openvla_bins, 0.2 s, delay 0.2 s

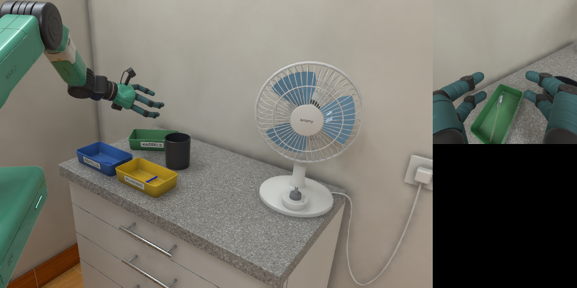R -207 -135 1242, 74 17 65, 48 53 -70, 65, tips 18 -40 142, 18 41 142, -18 41 142, -18 -40 142. Camera 573, 4 -91 -41

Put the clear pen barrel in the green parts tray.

done
